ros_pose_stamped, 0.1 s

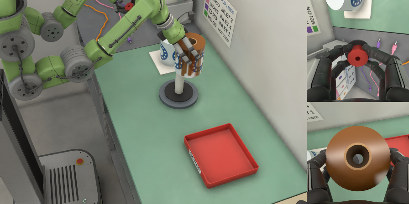R 649 -127 302, 58 -3 -82, -5 -100 0, 94, tips 19 -56 147, 18 54 147, -18 56 147, -18 -55 147. L 511 299 232, 51 12 -85, -85 -4 -52, 19, tips 19 16 144, 18 -18 145, -18 -19 145, -18 20 145. Base. Camera 271 -1090 1128, 17 66 -73, 97 -24 0
right_pose: {position: {x: 0.6493, y: -0.1269, z: 0.3019}, orientation: {x: 0.953, y: -0.026, z: 0.303, w: 0.007}}
right_gripper: {position: 0.0943}
right_thumb: {thumb_x: 0.0186, thumb_y: -0.0558, thumb_z: 0.1474}
right_index: {index_x: 0.0184, index_y: 0.0545, index_z: 0.1468}
right_middle: {middle_x: -0.0184, middle_y: 0.0555, middle_z: 0.1468}
right_ring: {ring_x: -0.0184, ring_y: -0.0550, ring_z: 0.1468}
left_pose: {position: {x: 0.5106, y: 0.2987, z: 0.2324}, orientation: {x: -0.706, y: 0.653, z: -0.154, w: 0.227}}
left_gripper: {position: 0.0189}
left_thumb: {thumb_x: 0.0193, thumb_y: 0.0165, thumb_z: 0.1445}
left_index: {index_x: 0.0184, index_y: -0.0184, index_z: 0.1448}
left_middle: {middle_x: -0.0184, middle_y: -0.0186, middle_z: 0.1451}
left_ring: {ring_x: -0.0184, ring_y: 0.0197, ring_z: 0.1450}
base: {forward: 0.0000, left: 0.0000, turn_left: 0.000}

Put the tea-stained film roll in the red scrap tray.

right_pose: {position: {x: 0.6571, y: -0.1829, z: 0.2957}, orientation: {x: 0.951, y: -0.072, z: 0.301, w: 0.021}}
right_gripper: {position: 0.0798}
right_thumb: {thumb_x: 0.0184, thumb_y: -0.0311, thumb_z: 0.1473}
right_index: {index_x: 0.0184, index_y: 0.0127, index_z: 0.1417}
right_middle: {middle_x: -0.0184, middle_y: 0.0115, middle_z: 0.1417}
right_ring: {ring_x: -0.0184, ring_y: -0.0125, ring_z: 0.1417}
left_pose: {position: {x: 0.5103, y: 0.2978, z: 0.2329}, orientation: {x: -0.706, y: 0.653, z: -0.154, w: 0.228}}
left_gripper: {position: 0.0039}
left_thumb: {thumb_x: 0.0182, thumb_y: -0.0007, thumb_z: 0.1371}
left_index: {index_x: 0.0204, index_y: 0.0125, index_z: 0.1278}
left_middle: {middle_x: -0.0164, middle_y: 0.0114, middle_z: 0.1301}
left_ring: {ring_x: -0.0164, ring_y: -0.0133, ring_z: 0.1280}
